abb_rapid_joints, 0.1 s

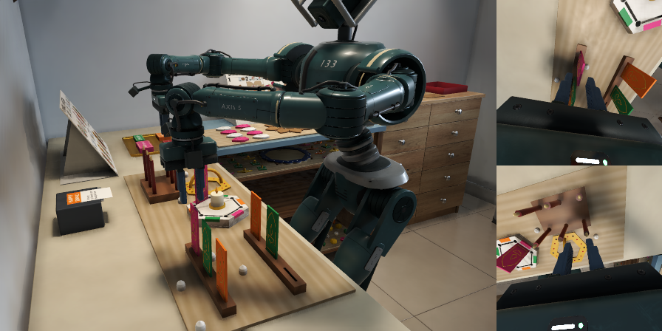R joints 92 52 -86 93 -88 96 -138, 492 -276 972, -1 0 -100, -1 -100 0, 25. L joints 90 33 -88 78 90 -92 -45, 547 183 945, 0 0 -100, -100 1 0, 26. Torso joints 367. Base. Camera 754 944 1294, -39 -86 -34, -91 41 -1
T_ROB_R: MoveAbsJ [92.0,51.6,-86.0,93.4,-88.4,95.9,-137.7], vmax, fine, tool0;
T_ROB_R: g_MoveTo 25.4;
T_ROB_L: MoveAbsJ [89.9,32.8,-87.7,77.8,89.5,-92.4,-45.3], vmax, fine, tool0;
T_ROB_L: g_MoveTo 26.1;
Set_torso [367.5];
Set_base [0.0,0.0,0.0];

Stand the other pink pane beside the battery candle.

T_ROB_L: MoveAbsJ [89.5,32.7,-87.8,77.9,89.1,-91.9,-45.3], vmax, fine, tool0;
